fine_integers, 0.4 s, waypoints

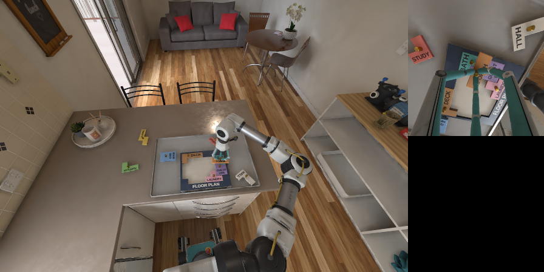R 541 -224 81, 0 -1 -100, -95 33 0, 7, tips 0 -9 198, 9 5 199, -10 5 199. Base. Camera 87 -25 960, 59 -12 -80, -20 -98 0
54055,-22420,8138,18193,-25534,102,723,0,-890,19834,855,472,19944,-1009,526,19895,0,0,0

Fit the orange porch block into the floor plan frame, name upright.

47206,-8202,8198,19012,-24816,1,460,0,342,19355,-1021,-583,19107,857,-496,19083,2,-4,0
